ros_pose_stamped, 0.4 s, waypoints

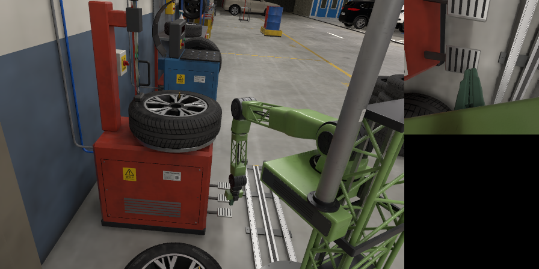R 732 -83 234, 17 -2 -98, -12 -99 0, 0. Base. Camera -456 828 1500, 78 -43 -45, -45 -89 6
pose: {position: {x: 0.7323, y: -0.0827, z: 0.2341}, orientation: {x: 0.994, y: -0.061, z: 0.088, w: 0.006}}
gripper: {position: 0.0000}
base: {forward: 0.0000, left: 0.0000, turn_left: 0.000}

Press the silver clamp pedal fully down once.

pose: {position: {x: 0.7321, y: -0.0827, z: 0.2223}, orientation: {x: 0.994, y: -0.061, z: 0.088, w: 0.006}}
base: {forward: -0.0002, left: -0.0001, turn_left: 0.000}
